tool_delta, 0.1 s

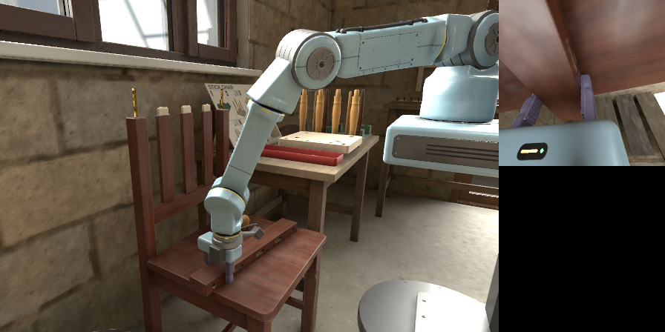R -46 428 610, 0 100 0, 79 0 -61, 55. Camera 892, 0 25 97, 100 -1 0

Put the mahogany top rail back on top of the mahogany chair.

R500501498505499500490
